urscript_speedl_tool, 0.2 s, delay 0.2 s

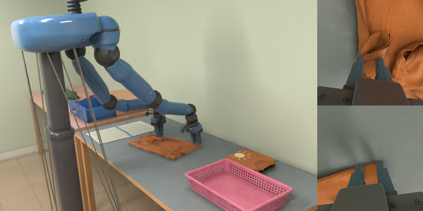R 193 726 1834, 18 97 18, 70 0 -71, 27. L -39 719 1981, 0 100 0, -71 0 -70, 26. Base. Camera 759, -2 25 97, 100 6 0

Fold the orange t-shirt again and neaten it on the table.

speedl(in_tool([0.000, -0.002, 0.007, 0.00, 0.00, 0.00]), a=5) # right
rq_move(182) # right
speedl(in_tool([-0.001, -0.001, 0.005, 0.00, 0.00, 0.00]), a=5) # left
rq_move(183) # left
set_base([0.000, 0.000, 0.00])
